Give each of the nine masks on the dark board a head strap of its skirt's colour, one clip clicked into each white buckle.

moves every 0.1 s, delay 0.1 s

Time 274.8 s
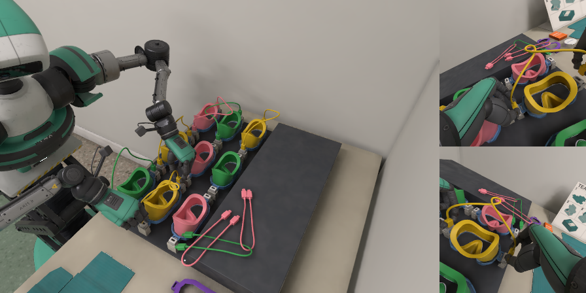C542 R443679374518596521589492455003t516534624i516560625m507545563r490543556l478542551e355631311 L466680413487596476413501550003t515466624i516440625m507455563r490457556l478459551e438629522

R501506502
R500506500500501500500 Lt502489497
R499506500
R499505500
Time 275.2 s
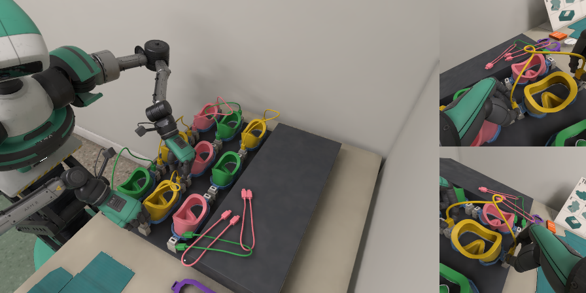C542 R443681375519596521588493454003t516534624i516560625m507545563r490543556l478542551e355632311 L465680413487596476413501550004t515467624i516440625m507455563r490457556l478459551e438629522

R499504500
hold
hold
R499504499499500500500t501518494i503482493
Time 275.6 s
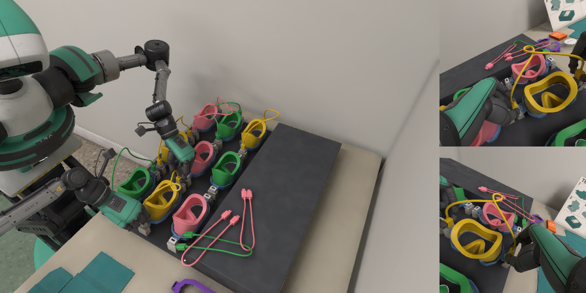C542 R443681375519596521588493454003t516534624i516560625m507545563r490543556l478542551e355632311 L465680413487596476413501550004t515467624i516441625m507455563r490457556l478459551e438629522

R499505499498501500500t501522492i504478491
R498506499498501499500i504477491
R498507499497501499500
R498508499497501499500i503477490
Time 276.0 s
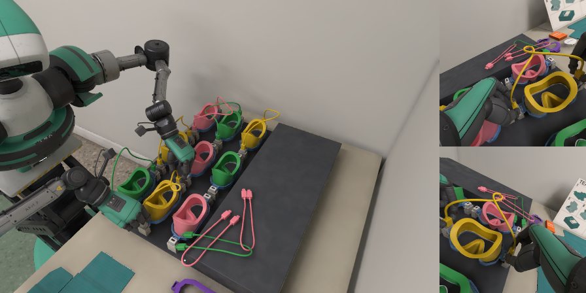C542 R443682375521596519588490453002t517535624i520559625m507545563r490543556l478542551e355633311 L465680413487596476413501550004t516467624i516441625m507455563r490457556l478459551e438629522

R499508499497502500500
hold
hold
R499507498
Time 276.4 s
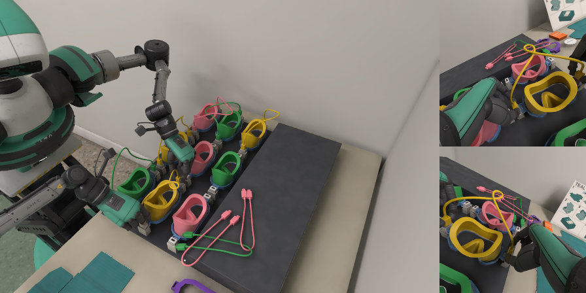C542 R443682375522596516587488452003t517534624i521559625m507545563r490543556l478542551e356633312 L465680413487596476413501550004t516467624i516441625m507455563r490457556l478459551e438629522

Rt501523491
hold
Rt501524491
R500507497500501502500t502527488i500474487
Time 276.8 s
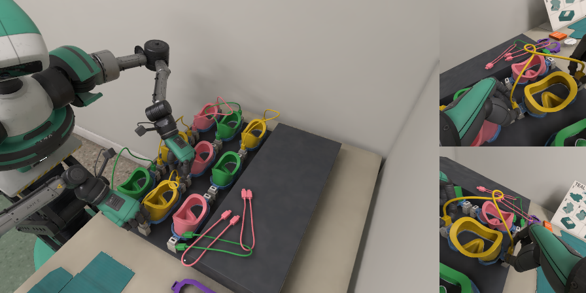C542 R443682375522596516587488452002t517534624i521559625m507545563r490543556l478542551e356633312 L465680413487596476413501550004t516467624i516441625m507455563r490457556l478459551e438629522

R500508496501502503500t502528488
R500509496502503504500
R499509495502504505500
R499509495502504506500
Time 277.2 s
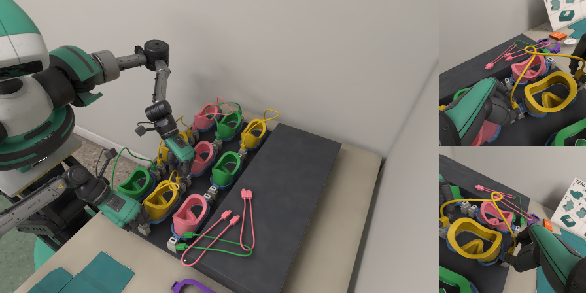C542 R443682374520596518586492449002t517535624i517559625m507545563r490543556l478542551e357633312 L465680413487596476413501550004t516467624i516441625m507455563r490457556l478459551e438629522

R499510496502504506500
R499510496
hold
hold
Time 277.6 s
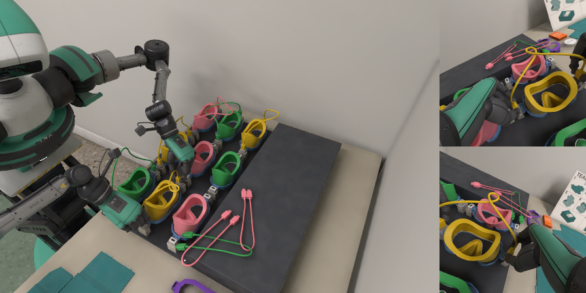C542 R443682374517597519584496447002t517534624i517559625m507545563r490543556l478542551e358633312 L465680413487596476413501550004t516467624i516441625m507455563r490457556l478459551e438629522

R499506497500499502500 L501504500
R498503497500497502500t502533484i505469483e497497498 L501507501t502480493i503521492r500500501
Rt503535483i506467482e498496498 L500510501t504468486i507531484
R499503498 L499512501t504465483i507533481
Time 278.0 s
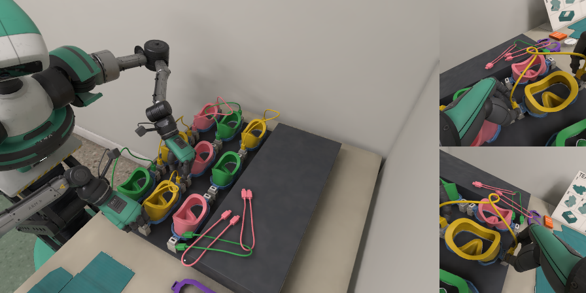C542 R443682373515597520586497449002t517535624i517559625m507545563r490543556l478542551e357632312 L466681413488596475414502550003t517466624i516442625m507455563r490457557l478459551e437630522

Rt503535482 L499515502i507533481
R499505498 L499516502r500500499
R499510498 L499515501t503465483i507533482
R499516498 L499514501
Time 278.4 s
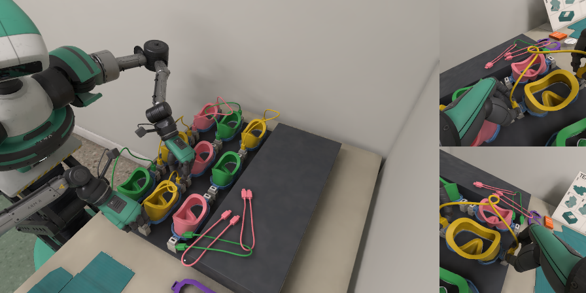C542 R443682374516597520586496449002t516535624i516559625m507545563r490543556l478542551e357632312 L465682414488596474414503550002t517465624i516442625m507455563r490457556l478459551e437630523

R499520498 L500509500
R498522498 L501505500
R499520497 L501505500
R499512498
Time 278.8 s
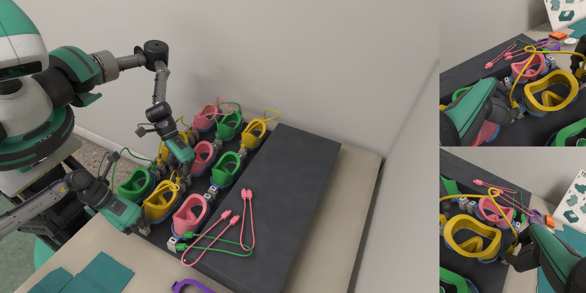C542 R443685373516597520586496449002t518535624i516559625m507545563r490543556l478542551e357634312 L465682413488596475414502550002t516465624i516441625m507455563r490457556l478459551e437630522

R500506498
R500500498
R500500498
R500500499
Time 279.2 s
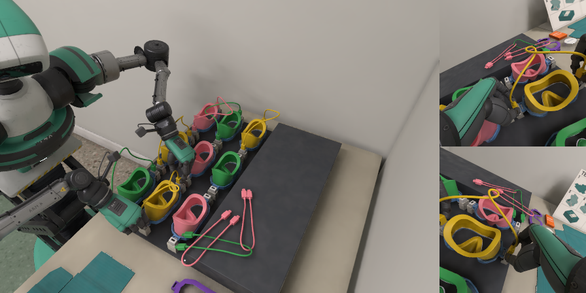C542 R443684373515597520586497449002t518535624i516559625m507545563r490543556l478542551e357633312 L465682413488596475414502550002t516466624i516442625m507455563r490457556l478459551e437630522

hold
hold
R500504498500498500500t503537481i508465480
R500507498500496500500t503538479i508463478
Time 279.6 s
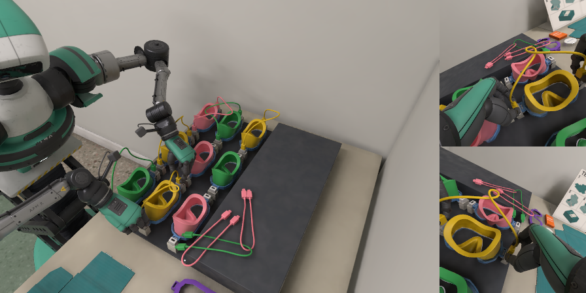C542 R443684373515597520586497450002t518535624i516559625m507545563r490543556l478542551e357633312 L465682413488596475414502550002t516466624i516441625m507455563r490457556l478459551e437630522

R499510499
R499513499
R499516499
R499519499
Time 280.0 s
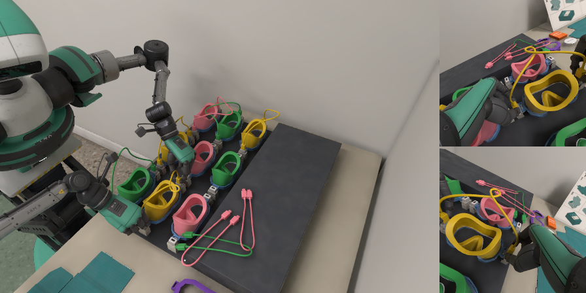C542 R442685373516597520588496452001t519536623i516559625m507545563r490543556l478542551e356634311 L465682413488596475414502550002t516465624i516441625m507455563r490457556l478459551e437630522

R499519499e501503501
R499518499
R500511499
R500505499
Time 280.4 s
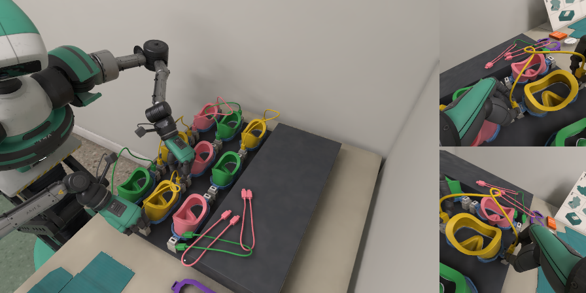C542 R442685373516597521588496452001t519536623i516560625m507545563r490543556l478542551e356633311 L465682413488596475413502550002t516465624i516441625m507455563r490457556l478459551e437630522

R501504499
R500504499
hold
hold
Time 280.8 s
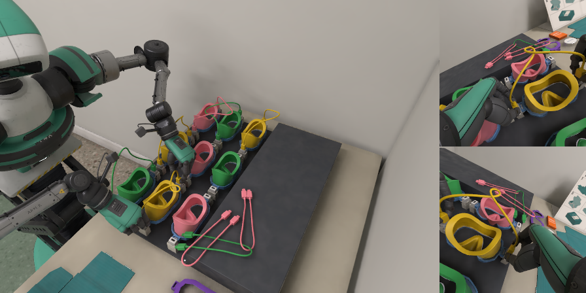C542 R442685373515597520588497452001t519536623i516560625m507545563r490543556l478542551e356633311 L465682413488596475414502550002t516465624i516441625m507455563r490457556l478459551e437630522

R500503499t501532484i507468483m500500499r500500499l500500499
R500502499t500524490i505475489
R500501499t498517494i503482493
R500500499t498513496i502486495
R500500499t498510497i502489497
Rt498509498i501491498
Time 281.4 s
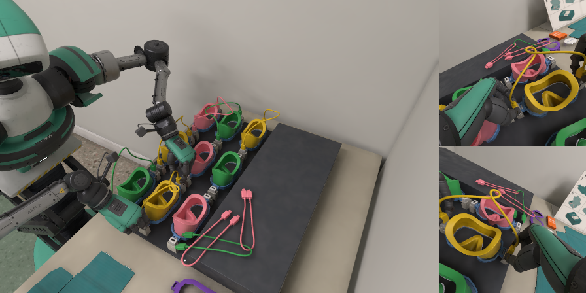C542 R442684373514597520588497452003t518534624i516560625m507545562r490543555l478542550e356633311 L465682413488596475414502550002t516465624i516441625m507455563r490457556l478459551e437630522

Rt498508498i501493498
Rt499506498i501494498m500500501r500500501l501500501
hold
Rt499505498i501495498m500500502r500499502l501499502
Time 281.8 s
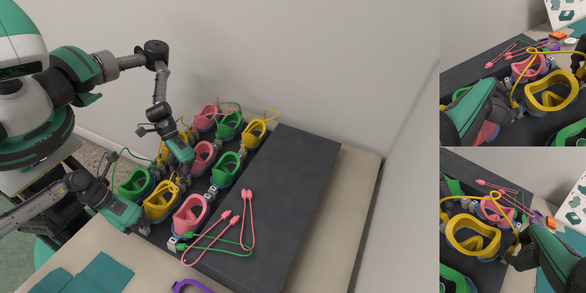C542 R442684373514597520588497452004t517534624i516561625m507545563r490543556l478542551e356633311 L465682413488596475414502550002t516465624i516441625m507455563r490457556l478459551e437630522

Rt499505499m500499503r500499502
R501500499t499504499i500495499r500499502l501499502
R501499500m499499502
R501498500i500496499m499500502r500500501
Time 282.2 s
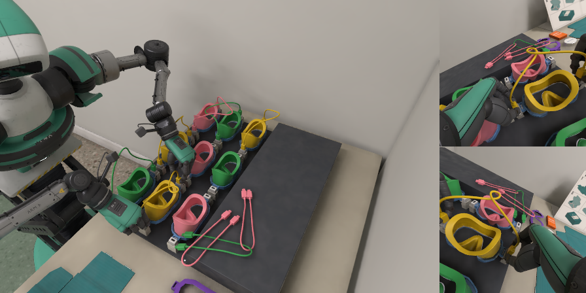C542 R442684373514597520588497452004t517534624i515561625m507544565r490542558l479541553e356633311 L465682413488596475414502550002t516465624i516441625m507455563r490457556l478459551e437630522

Rt500504499r500500501l500500501
hold
hold
Rm500500501r500500501
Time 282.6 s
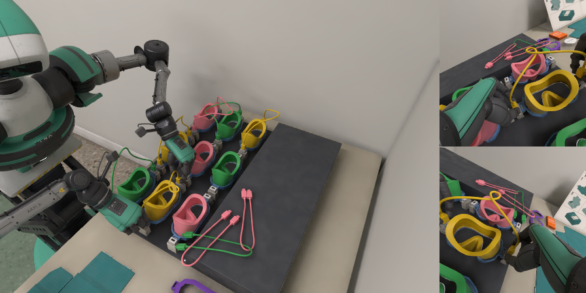C542 R442684373514597520588497452004t517534624i515561625m506544567r490542559l478541554e356632311 L465682413488596475414502550002t516465624i516441625m507455563r490457556l478459551e437630522

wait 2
Rt501512496i502488496m500500501l501500501 L500504500t502481493i503518493
Rt502523491i504478491 L500503500t499500500i500501500
Rt503532485i506469485m500501498r500500498l500500499 L500501500t500501500i500499500
Rm500500497l500500498 L500500501t500501500i500498500
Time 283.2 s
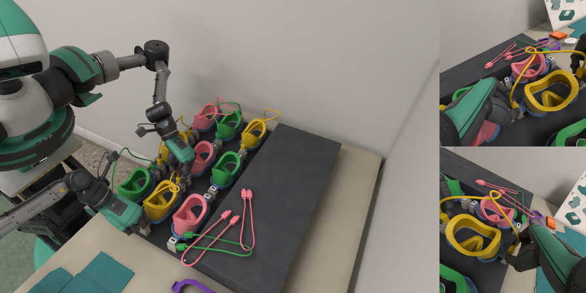C542 R443684373514597520588497452001t518536624i516560625m506544568r490542560l479541555e356632311 L465682413487596476413501550005t516468624i516440625m507455563r490457556l478459551e437630522

R500500500t503531485i506469485r500501497 L499498501t500501500
R500501500m500500497l500501498 L500496501
R500503500r499501498 L501487501
R500505501 L502476502
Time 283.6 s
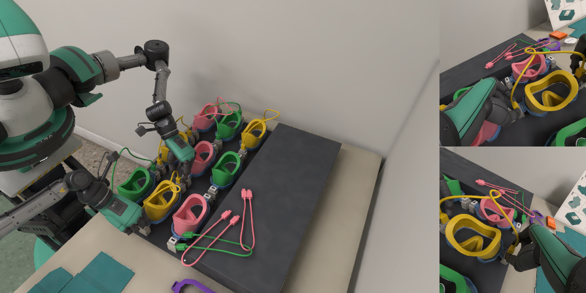C542 R443684373514597520588497452001t518536624i516560625m506544564r490543557l478541552e356633311 L466680414487596476413501550007t516468624i516438625m507455563r490457556l478459551e437629523

R500506501 L502464503
R500508501 L502456501m500500502r500500503l500501501
L500454496500502500500t499501500i500499500m500501507r500501504l501502505
R499508500 L497457488500504501500m500500505r500502507e509488491
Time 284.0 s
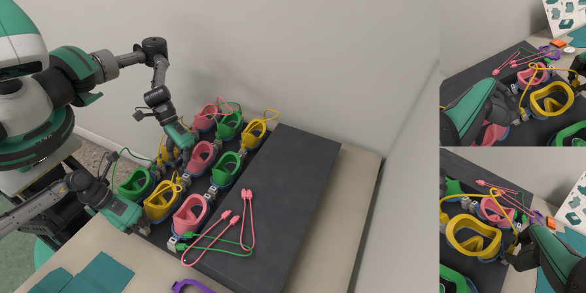C542 R443684374515597520588497452001t519536623i516560625m506544563r489543557l478542552e356633311 L466663414487596476414502551006t516469624i516438625m507456566r490458558l478460553e437626523

L493471475500508501500m500500503l500501503
R499506500 L490485464499512501500m500500502r500499503l500500502
R500504500 L487495456499515501500r500500502l500500502
R500503500 L487497454499515501500r500500502
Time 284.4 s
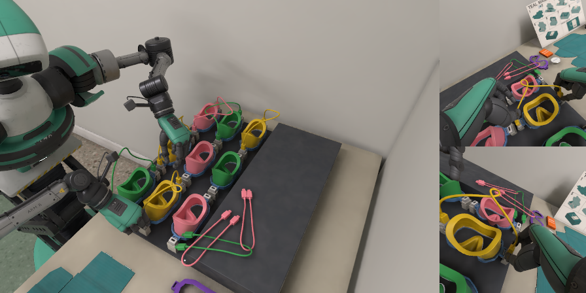C542 R443684373515597520588497452001t519536623i516560625m506544563r489543557l478542552e356633311 L461655402483596477422501563007t516469624i516438625m507456570r490459564l478461557e444624513

R500501501 L486498454499515501500m499500502l501500502
L486499457498514501500r500500501
R500501501 L490503468498511500500m500500502r500501501l500500502
L494508481499506500500m500500502l500500501
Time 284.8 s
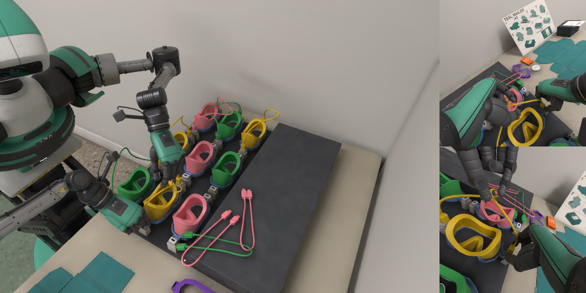C542 R443684373514597520588497452001t519536623i516560625m506544563r489543557l478542552e356633311 L456655385477595480436501576007t515469624i516437625m506456572r490459565l479461559e451625498

L497514492m500500502e502502494
L499515498500501500500m500500502
L500513500
R499501500 L500510501
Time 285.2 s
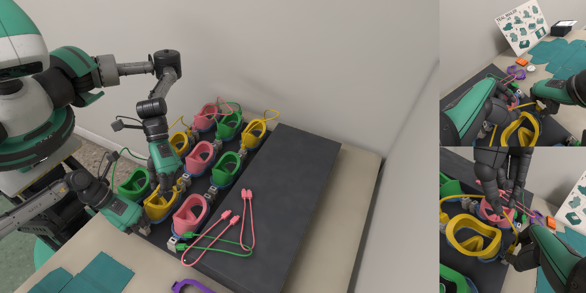C542 R443684374514597520588497452001t519536623i516560625m506544563r489543557l478542552e356633311 L456660383477595481438501578007t515469624i516437625m506457574r490460566l478461559e452627497

hold
L500502500
hold
R500501500
hold
Lt500496500i500504500
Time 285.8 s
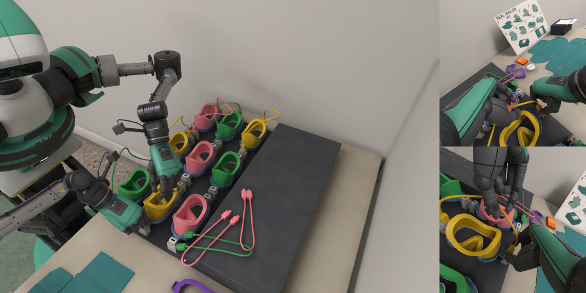C542 R443684373514597520588497452001t519536623i516560625m506544563r489543557l478542552e356633311 L456661383477595480437501578007t515469624i516437625m506457574r490460566l478461559e452627497

L500499500
L500498500t500496500i500504500
Lt499496500i500504500
Lt499496500i500504500
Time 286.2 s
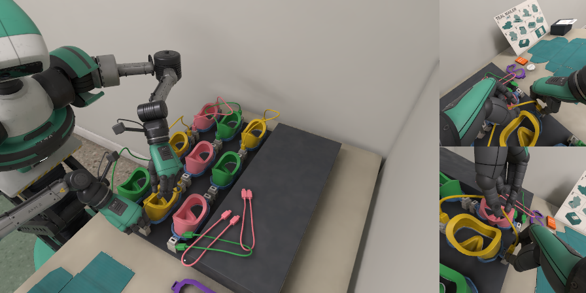C542 R443684373514597520588497452001t519536623i516560625m506544563r489543557l478542552e356633311 L456661383477595480437501578001t515465624i516442625m506457574r490460566l478461559e452627497

Lt500496500i501504500
Lt500496500i500505500
Lt500496500
L499500499t500495500i501505499
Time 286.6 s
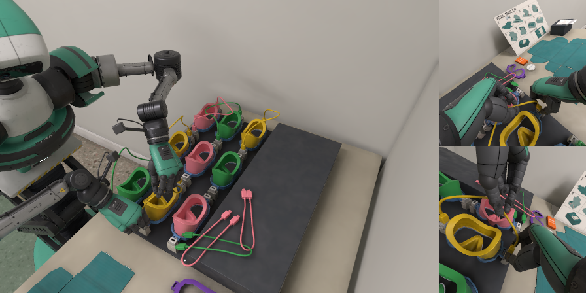C542 R443684373514597520588497452001t519536623i516560625m506544563r489543557l478542552e356633311 L456661383477595480437501578000t515462625i516446626m506457574r490460566l478461559e452627497

L498500498t500494500i501506499
L497500498t500492499
L497500498t500492499i501507498
L498500498t501495498i501506498
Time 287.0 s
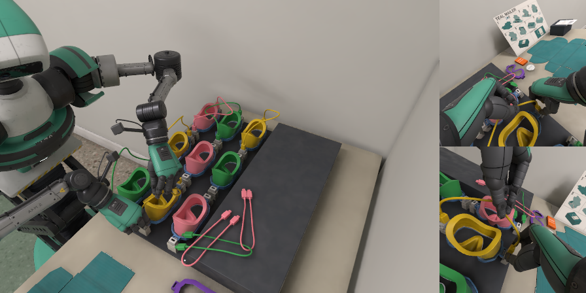C542 R443684373514597520588497452001t519536623i516560625m506544563r489543557l478542552e356633311 L455661383477595480437501578000t515460626i516445626m506457574r490460566l478461559e452627496

Lt501491497i502510497m500500498r500499498l501500498
Lm500500497r500500497
Lm500500497l501500497
L500500500i501509497m500500497r500500497
